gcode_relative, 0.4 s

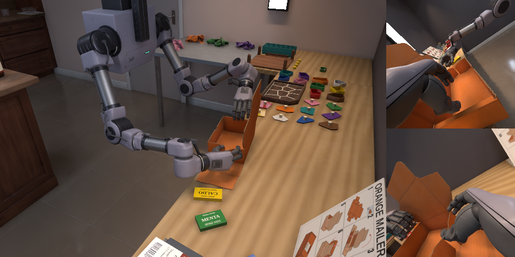R 600 -155 912, -7 97 -21, 99 8 7, 46, tips 14 16 125, 23 77 126, 5 77 125, -11 40 66, -27 38 59. L 549 71 932, 7 -30 -95, -17 94 -30, 47, tips 15 -16 124, 23 -78 125, 5 -78 125, -14 -78 122, -35 -78 109. Base. Camera 900 -1032 1551, -40 76 -51, 89 46 0

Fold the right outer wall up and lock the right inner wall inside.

T1 G91 G1 X36.4 Y-0.5 Z-33.7 A-7.9 B2.6 C-2.2 S46.1
T2 G91 G1 X9.1 Y-30.4 Z-33.3 A-2.2 B0.5 C1.0 S47.4
